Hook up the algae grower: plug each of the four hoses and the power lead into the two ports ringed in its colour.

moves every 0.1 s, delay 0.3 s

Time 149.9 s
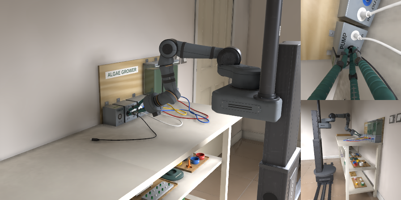C514 R472624677427544553569545557016e523532640

hold
R501500499500500500513
hold
hold
hold
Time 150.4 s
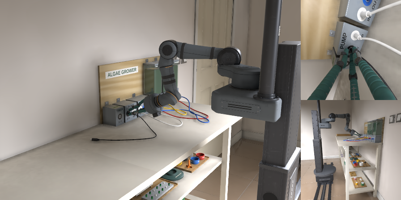C514 R472624677427543553568545558016e523533640

hold
hold
R501496499
R504491497
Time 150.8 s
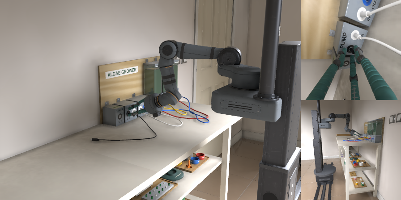C514 R472624677427543553568545558030e523533639

R506486492
R506483486500499500500
R500485475500496500500
R490491460500493500500
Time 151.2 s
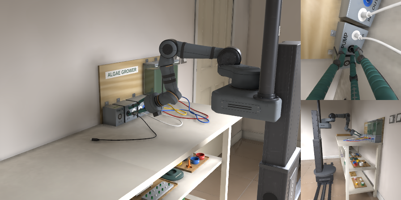C514 R474621676427543553568545558030e523529638

R482498449500491500500
R478503444500490500500
R478506443500489500500
R477507443500488500500
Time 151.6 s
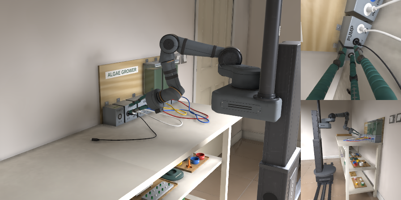C514 R472616662423543547564545563030e520525627

R477508443500487500500
R476508442500487500500
R477509445500488500500
R478510447500489500500
